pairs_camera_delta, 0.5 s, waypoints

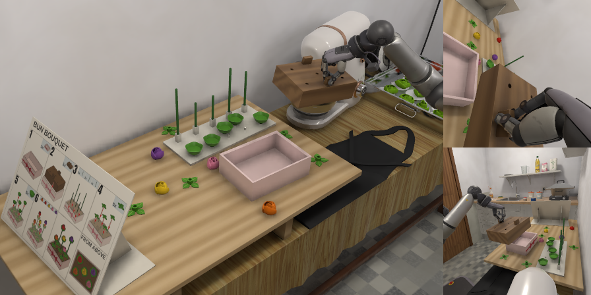R 311 -204 1588, -11 65 75, -98 -21 5, 0, tips 32 33 101, 20 45 106, 4 29 97, -8 36 46. Base. Camera 1167, 2 -80 -59

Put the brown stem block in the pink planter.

position x=-144 y=+157 z=-56 rotation rx=-1.5 ry=-1.4 rz=-9.7 thumb thumb_x=-17 thumb_y=+38 thumb_z=-27 index index_x=-8 index_y=-25 index_z=-14 middle middle_x=+0 middle_y=-1 middle_z=-1 ring ring_x=+0 ring_y=+0 ring_z=+0 | base forward=+0 left=+0 turn_left=+0.0
